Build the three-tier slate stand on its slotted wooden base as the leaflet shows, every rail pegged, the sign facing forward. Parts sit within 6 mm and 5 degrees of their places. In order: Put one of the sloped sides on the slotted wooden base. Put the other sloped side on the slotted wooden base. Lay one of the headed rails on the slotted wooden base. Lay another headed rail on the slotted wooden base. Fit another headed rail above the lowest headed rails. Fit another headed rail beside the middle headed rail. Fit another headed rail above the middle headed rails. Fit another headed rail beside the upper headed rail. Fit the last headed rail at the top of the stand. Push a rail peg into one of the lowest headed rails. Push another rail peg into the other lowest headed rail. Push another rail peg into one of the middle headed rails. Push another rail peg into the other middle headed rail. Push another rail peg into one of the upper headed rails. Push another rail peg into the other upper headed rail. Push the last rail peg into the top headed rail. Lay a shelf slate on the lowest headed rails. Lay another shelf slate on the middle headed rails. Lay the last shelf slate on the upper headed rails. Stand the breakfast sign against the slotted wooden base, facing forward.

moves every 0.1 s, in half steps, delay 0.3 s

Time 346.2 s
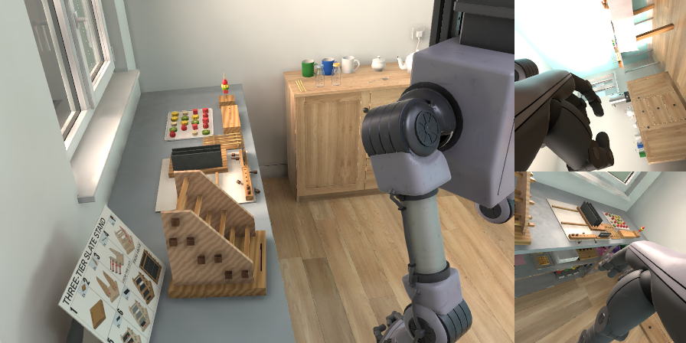C530 R591678581496600507435492576096t515488623i526605624m505606625r484606622l460602603e642678506 L573756481484524596406527478011t516472608i523435609m505456574r489460566l473463559e573673407

B515455541
B516452544
R499498502500500500500 B517449546
B518447548
B519445551
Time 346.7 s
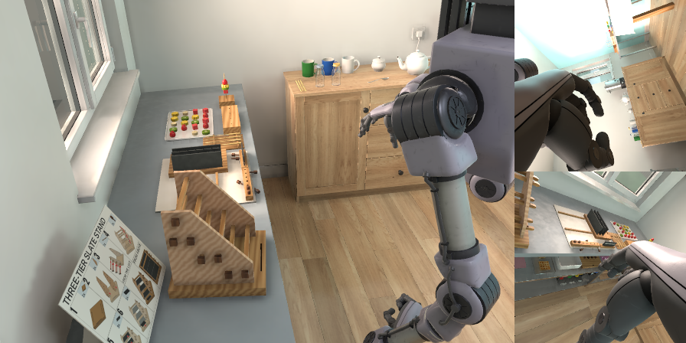C530 R586678599495600506425492566096t515488623i526605624m505606625r484606622l460602603e647678530 L583756498470525592411527464011t516472608i523435609m505456574r489460566l473463559e592672423

R498500499 B520443553
B521440555
B521438557
B522436558
B523435559
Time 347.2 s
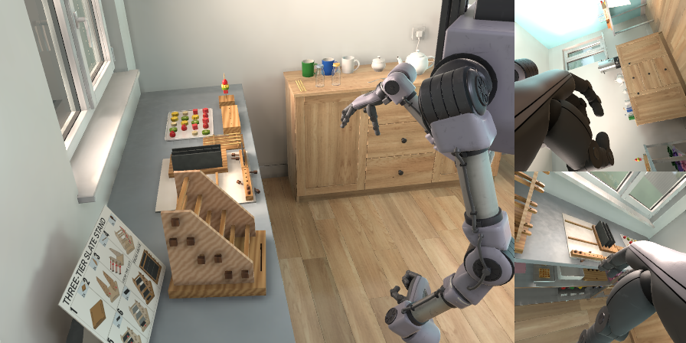C530 R576678619495600506415492552096t515488623i526605624m505606625r484606622l460602603e647678564 L590756518456524586418527450011t516472608i523435609m505456574r489460566l473463559e613672448

B524432562
B524431563
B524431564
B526429566
B526428567
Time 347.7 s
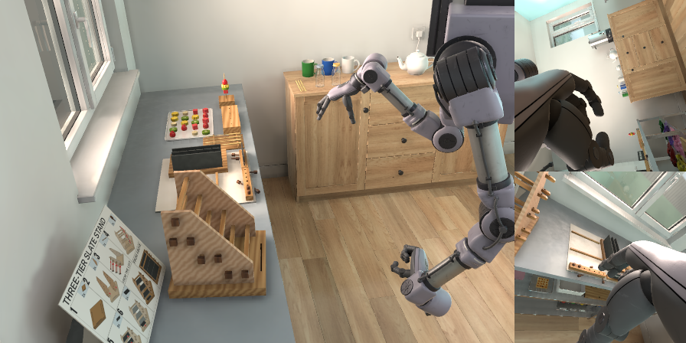C530 R557678643494600504405493531096t515488623i526605624m505606625r484606622l460602603e640678603 L594756548436524573432527432011t516472608i523435609m505456574r489460566l473463559e633672483

B526426567
B526427567
B527426568
B527426568
L498500499 B527425568
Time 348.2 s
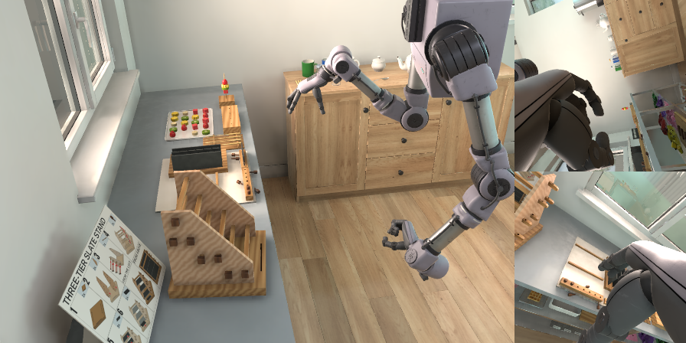C530 R533678662493600503401493507096t515488623i526605624m505606625r484606622l460602603e623678643 L592756579421524556450527418011t516472608i523435609m505456574r489460566l473463559e644672525

B526426568
B526428567
B525429566
B526427567
B525430564
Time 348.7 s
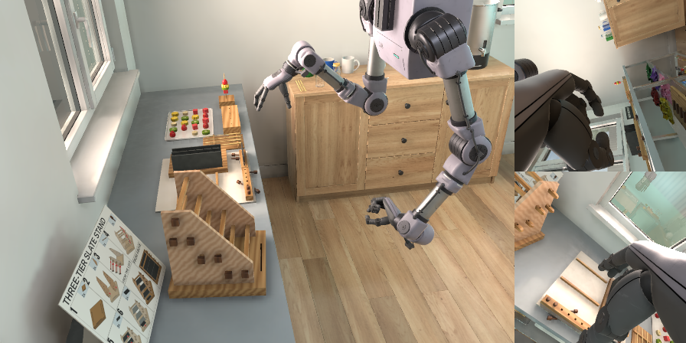C530 R503678676492600501402493482096t515488623i526605624m505606625r484606622l460602603e595678680 L581756610409524534472527408011t516472608i523435609m505456574r489460566l473463559e645673571

B525431563
B524433562
B523433561
B523434560
B522437558
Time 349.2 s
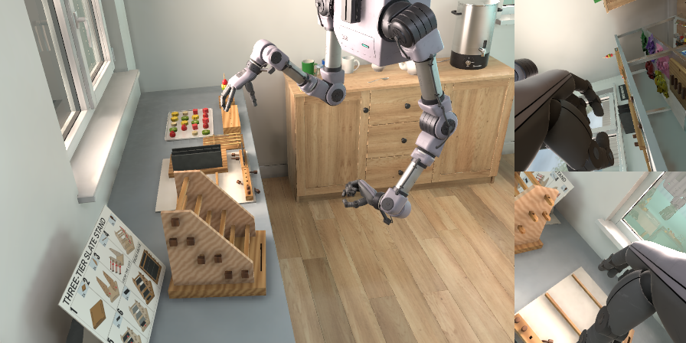C530 R475678681492600499408493461096t515488623i526605624m505606625r484606622l460602603e560678707 L565756634404524514493527404011t516472608i523435609m505456574r489460566l473463559e635673614

B521439557
B520440555
B520441554
B520444551
B518447548
